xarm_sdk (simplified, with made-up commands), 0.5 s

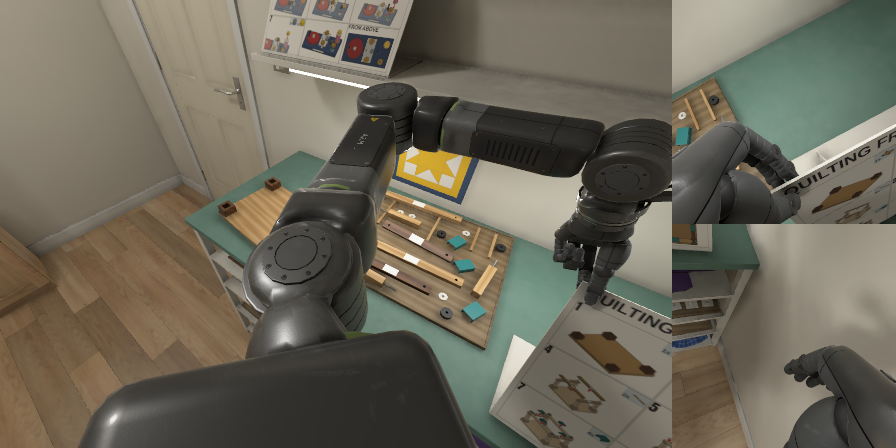R 278 -377 204, -25 4 -97, 95 -16 -26, 96, tips 15 -12 123, 21 106 124, 4 106 125, -13 107 122, -28 104 102. L 434 230 253, -14 -50 -85, -71 -55 44, 1, tips 15 -38 124, 24 -54 126, 7 -53 125, -10 -42 56, -22 -42 51. Base. Head 79 44. Camera 8 80 621, 13 71 -69, 98 -19 0
right.set_servo_cartesian([277.9, -376.8, 203.6, -165.1, -0.1, 80.3])
right.set_gripper_position(850)
right.move_thumb(15.0, -12.1, 123.1)
right.move_index(21.1, 105.7, 124.2)
right.move_middle(4.0, 106.3, 125.3)
right.move_ring(-12.5, 106.7, 121.6)
right.move_little(-28.1, 104.4, 102.2)
left.set_servo_cartesian([434.4, 230.1, 252.8, 152.7, -16.2, -44.1])
left.set_gripper_position(11)
left.move_thumb(15.2, -37.5, 124.2)
left.move_index(24.3, -54.3, 125.6)
left.move_middle(6.6, -53.3, 125.5)
left.move_ring(-10.4, -42.3, 56.1)
left.move_little(-22.0, -41.7, 50.9)
base.move(0.0, 0.0, 0.0)
head.move(79.0, 43.8)

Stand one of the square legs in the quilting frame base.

right.set_servo_cartesian([277.7, -376.7, 203.6, -165.1, -0.1, 80.3])
left.set_servo_cartesian([434.3, 229.6, 252.8, 152.7, -16.1, -44.1])
left.set_gripper_position(273)
left.move_thumb(15.1, -22.4, 124.2)
left.move_index(24.2, -70.4, 125.5)
left.move_middle(6.7, -70.5, 125.3)
left.move_ring(-9.9, -40.3, 60.3)
left.move_little(-21.5, -40.1, 55.6)
base.move(0.2, -0.2, 0.0)
